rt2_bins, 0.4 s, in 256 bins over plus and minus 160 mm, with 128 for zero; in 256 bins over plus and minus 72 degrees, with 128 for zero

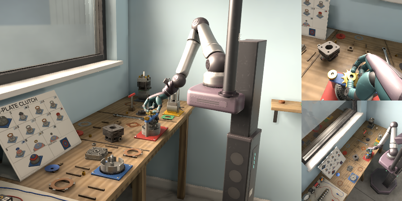R 385 108 121, -6 47 -88, 99 13 0, 10, tips 17 29 107, 19 63 109, 7 45 63, -10 43 56, -22 41 51. Base. Camera -512 1399 618, 55 -79 -26, -82 -57 1

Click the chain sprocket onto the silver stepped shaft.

0 128 129 125 128 129 128 255 128 128 128 128 128 128 128 128 128 128 128 128 128 128 128 128 128 128
